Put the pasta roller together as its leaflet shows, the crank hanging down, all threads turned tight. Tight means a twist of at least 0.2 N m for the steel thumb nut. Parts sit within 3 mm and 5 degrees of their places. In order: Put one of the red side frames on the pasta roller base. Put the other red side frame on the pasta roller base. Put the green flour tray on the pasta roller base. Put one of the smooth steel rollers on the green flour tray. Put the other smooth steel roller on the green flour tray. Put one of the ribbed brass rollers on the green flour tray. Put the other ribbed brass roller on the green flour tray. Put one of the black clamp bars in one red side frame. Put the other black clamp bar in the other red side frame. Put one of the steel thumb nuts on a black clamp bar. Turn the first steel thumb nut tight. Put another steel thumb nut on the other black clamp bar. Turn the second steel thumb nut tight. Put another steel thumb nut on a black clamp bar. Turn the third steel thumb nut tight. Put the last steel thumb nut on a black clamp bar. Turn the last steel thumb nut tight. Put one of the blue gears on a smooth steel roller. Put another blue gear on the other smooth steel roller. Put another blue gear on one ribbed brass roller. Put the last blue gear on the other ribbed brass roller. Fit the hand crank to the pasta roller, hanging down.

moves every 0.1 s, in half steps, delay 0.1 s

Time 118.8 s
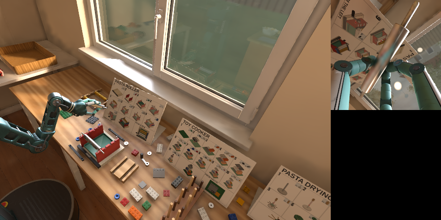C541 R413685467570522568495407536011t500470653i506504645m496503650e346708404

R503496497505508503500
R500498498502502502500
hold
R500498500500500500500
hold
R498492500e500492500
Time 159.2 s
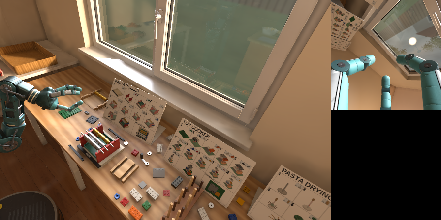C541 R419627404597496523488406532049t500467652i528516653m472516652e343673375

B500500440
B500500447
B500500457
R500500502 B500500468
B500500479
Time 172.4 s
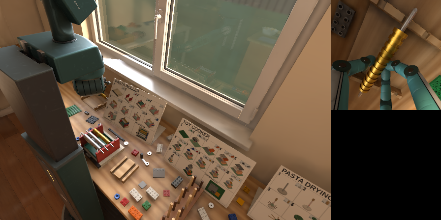C541 R392717536500600500436500423012t500469652i505503652m494503650e407650462

R500458500i469480471e500460502
R500448498i469480471e500456500
R500440500i469479471e500456500
R500446500i469479471e500458500
R500456500i470479471e500458500
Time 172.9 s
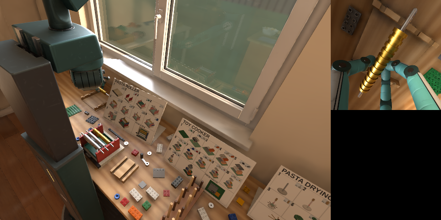C541 R392704537500600501436500423012t500469652i505503652m494503650e407639462

R500458498i470479471e500458500
R500458498i470479471e500456500
R500466500i470479471e500454502
R500482500i470479471e499470504
Ri470479471e500492502
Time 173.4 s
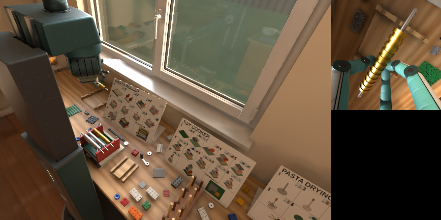C541 R392694537500600500436500423012t500469652i505503652m494503650e407628463

Ri470479471
Rt500533483i470479471
Ri470479471
Ri471479472
Ri471479472 B495500503
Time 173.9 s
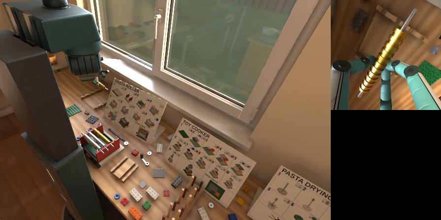C541 R392694537500600500436500423012t500469652i505503652m494503650e407628463

Ri471479472 B484500510
Ri471479472 B471499519
Ri471479472 B459499527
Ri471479473m530482472 B449498532
R495494493i471479473m530482472 B442498536
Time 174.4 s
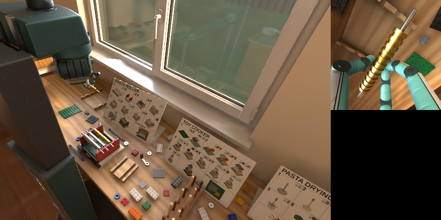C541 R375695524499600500441500419012t500469652i505503652m494503650e397628453

Ri472479473m529482472 B438498539
Ri472479473m529482472 B438498538
Ri472478473m529482471 B440498538
Ri472478473m529481471 B445498535
Ri472478473m529481471 B452498529
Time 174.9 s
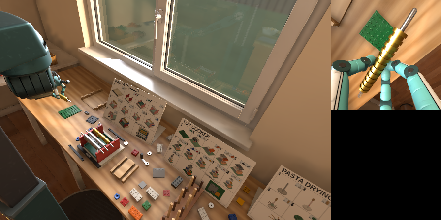C541 R337694486500600500453500412012t500469652i505503652m495503650e370629420

Ri472478474m529481471 B462499522
Ri472478474m529481471 B474499514
R507500506i473478474m529481471 B488499507
Ri473478474m529481471 B495500502
Ri473478474m529481471 B494500499
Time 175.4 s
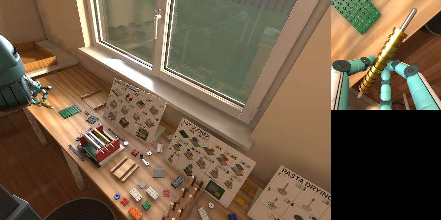C541 R323694468500600501459500409012t500469652i505503652m495503650e357629401

Ri473478475m529481471 B492500500
Ri473478475m529481471 B495500498
Ri473478475m529481471 B498500488
Ri473479475m529480470 B500500471
R505500507500502500500i474479475m529480470 B500500454
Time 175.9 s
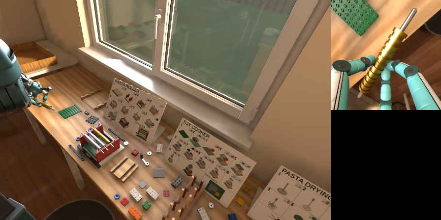C541 R325694467500600501457501410012t500469652i505503652m495503650e357629399

R507500506i474479476m529480470 B500500442
Ri474479476m529480470 B499500435
Ri474479476m529480470 B499500434
Ri474479476m529480470 B499500440
Ri474479477m529480470 B499500451
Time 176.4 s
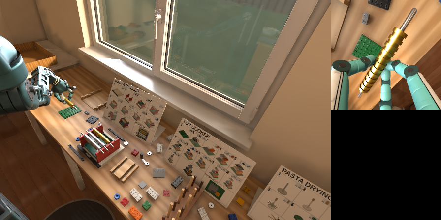C541 R359694479500600501437500422012t500469652i505503652m495503650e373629405

Ri475479477m529480470 B499500465
R498498502i475479477m529480470 B500499483
R496496499i475479477m529480470
Ri475479477m529480469
R498498498i475479478m529480470
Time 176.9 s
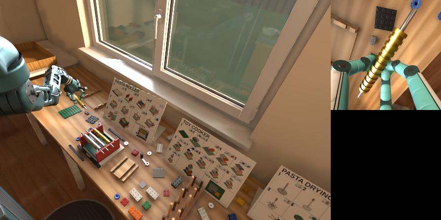C541 R372694482500600501431500428012t500469652i505503652m495503650e382628407

Ri475479478m529480470
R500498500i476479478m529480469
Ri476479478m529479469
Ri476479478m529479469
Ri476479478m529479469
Ri476479479m529479469
Ri476479479m529479469 B500500500
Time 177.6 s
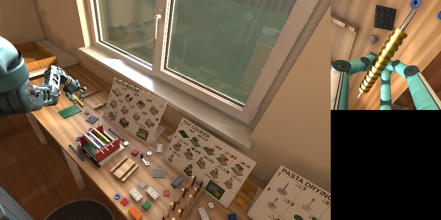C541 R372694481500600501431500428012t500469652i505503652m495503650e382628407

R505496497498500502500i477479479m529479469
R510496490495500503500i477479479m529479469
R528492475492500508500i477479479m529479469
R546488457484498515500t499533483i477479479m529479469
R566484441480498518500i477479479m529479468
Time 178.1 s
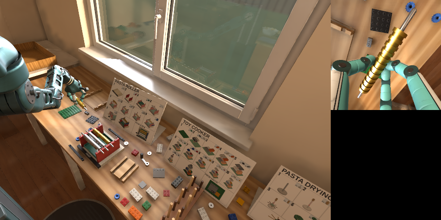C541 R375693478496600495431494428012t500469652i505503652m495503649e384631405

R579482431479498520500t499533483i477479480m529479469
R584484424477498522500i477479480m529479469
R582486424477498522500t500532484i466480466m528480472
R582486424477498520500i469482472m528479470
R584488424477498520500i466480466m528480471
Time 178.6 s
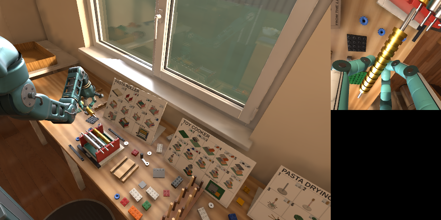C541 R396689458477594476436467431012t500469652i505503652m495503649e400643397

R584492424477498520500t500533483m529483473
R582494424477498520500
R582496426477498520500
R582500426475496521500
R581506428477496522500
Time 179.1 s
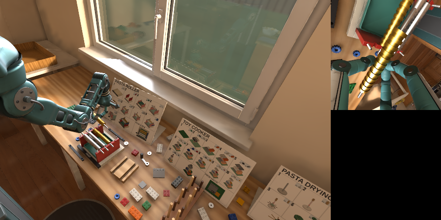C541 R420688435460579454448439441012t500469652i505503652m495503649e418648389

R583514430479498520500
R571520440480498516500
R550524452483498513500
R529526470488498510500
R514528485492500507500
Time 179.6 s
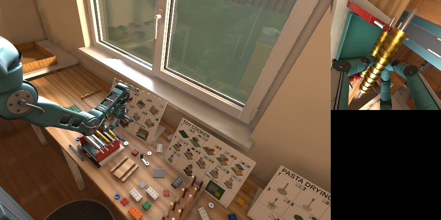C541 R436693420449563441459423452012t500469652i505503652m495503649e428647387

R505518495
R502506498
hold
hold
R490498510493498503500
R480500518486494507500
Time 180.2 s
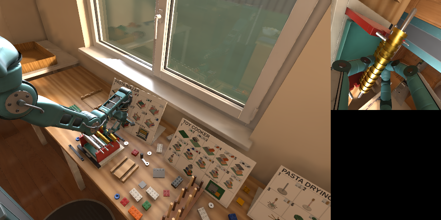C541 R437696420449561440460421453012t500469652i505503652m495503649e429645388

R476502523486494509500
R479506520488496510500
R487508513492498507500
R495510505
R498506500500500500500
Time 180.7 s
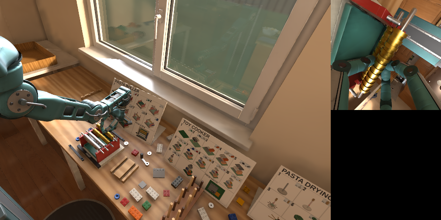C541 R432697424447550432468414461012t500469652i505503652m495503649e431637398

hold
hold
hold
R502504500
R502506500
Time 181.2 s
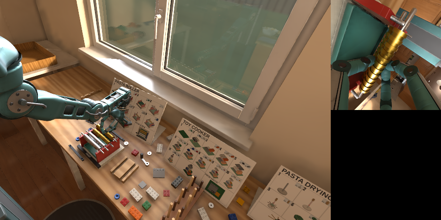C541 R432698424447550432468414461012t500469652i505503652m495503649e431637398

R502508500
R502510500
R500508500
R500508500500500500500
R500508502
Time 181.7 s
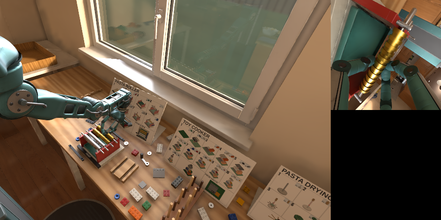C541 R432701424447550432468414461012t500469652i505503652m495503649e431635400

R502508500
R502510500
R500510500
Ri468481469
hold
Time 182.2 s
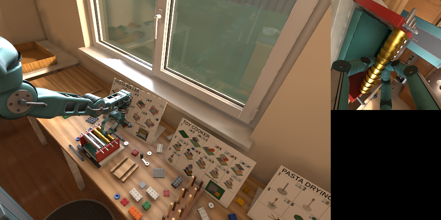C541 R432703424447550432468413461012t500469652i505503652m495503649e432633401

hold
R500500500i468481469
hold
hold
Ri468481469
R500498500i468481469
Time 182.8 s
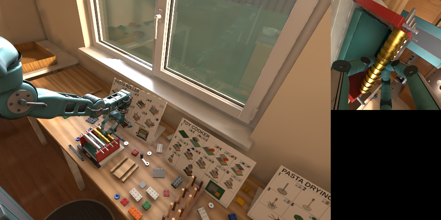C541 R432702424447550432468413461012t500469652i505503652m495503649e432633401

Ri468481469
Ri467481467
Rm528484473
R500500500t500524490i476486479m521488483
Rt500507498i494496495m505497496
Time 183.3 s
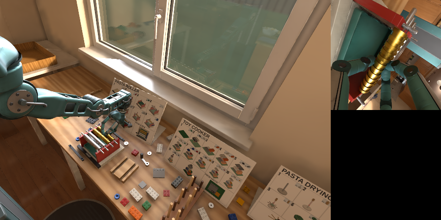C541 R432702424447550432468414461012t500469652i505503652m495503649e432634401

Rt500499500i503502500m497502500
Rt500499500i504502501m496502500
Rt500499499i504502500m496502500
Rt500499499i504502500m497502500
Rt500495499i508505500m492505501
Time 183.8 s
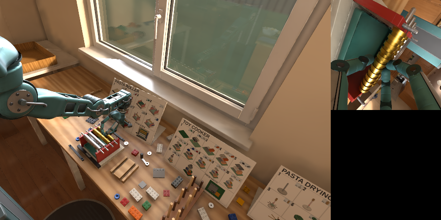C541 R432702424447550432468414461020t500465652i508505652m491505649e432634401

Rt500489500i515509501m483510502
Rt500491501i518510501m483510503
Rt500497501i515508501
R500502500t500503500
R502504502t500505500
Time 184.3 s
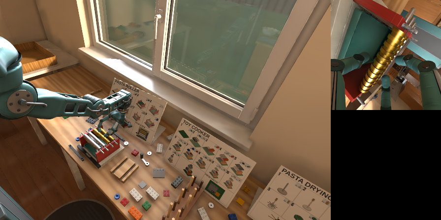C541 R432702424447550432468414461054t500456653i527516653m473516652e432634401

R503504505t500505500
R505500507502500498500t500505500
R507498508t500504500i499500500
R508494510503500497500t500504500
R512490513503500497500t500504500
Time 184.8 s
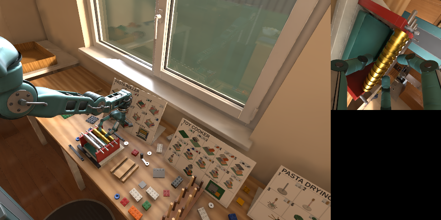C541 R434702426448552432467415460051t500464653i529517653m472516652e433631403

R511490515505500497500
R513486517
R511482515502500498500t500501500
R509476514502500498500
R500476508505500495500
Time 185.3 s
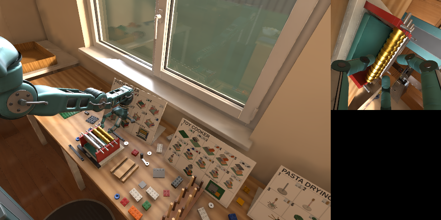C541 R436699430449555434465416458049t500467653i529517653m472516652e434627405

R487474501510500492500
R472472490513500488500
R462470486515500487500
R454470488520502484500
R444470492527502481500
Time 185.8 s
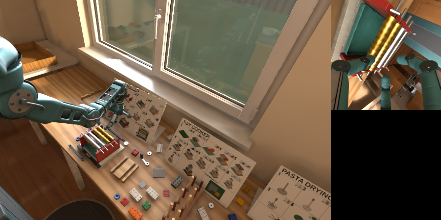C541 R429691429456570443456428446049t500467653i529517653m472516652e424645391

R433470489534502477500
R419468486539500474500
R408470480539500472500
R398480463535502473500
R392494450528504474500
